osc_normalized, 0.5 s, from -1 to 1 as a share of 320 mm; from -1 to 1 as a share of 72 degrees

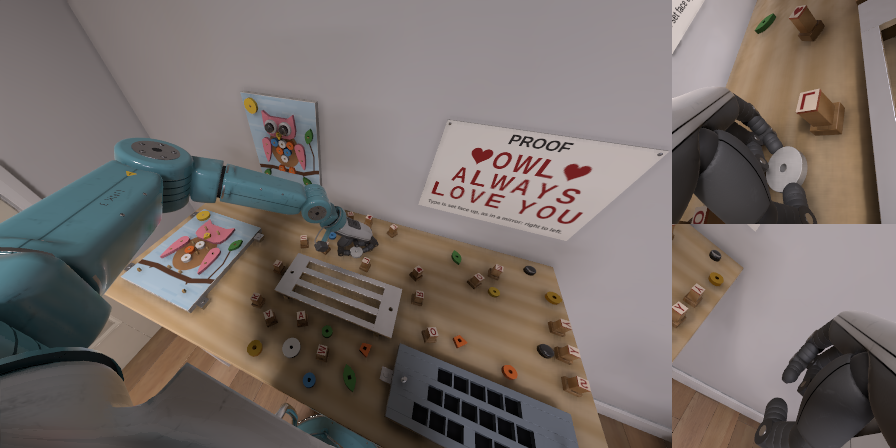R 330 -473 166, 0 0 -100, 99 -17 0, 9, tips 18 29 106, 18 64 108, 7 43 74. L 541 128 -4, 0 0 -100, -56 83 0, 19, tips 17 -22 106, 17 -69 107, 6 -44 70. Base. Head 23 46. Camera 160 31 519, 64 27 -72, 39 -92 0

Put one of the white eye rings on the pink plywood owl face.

[0.000, 0.000, 0.000, 0.000, 0.000, 0.000, 0.80, 0.000, 0.000, 0.000, 0.000, 0.000, 0.000, 0.000, 0.000, 0.000, 0.000, 0.000, 0.025, 0.000, 0.000, 0.000, 0.90, 0.000, 0.000, 0.000, 0.000, 0.003, -0.003, 0.000, 0.000, -0.013, 0.000, 0.000, 0.000, 0.000, 0.000]
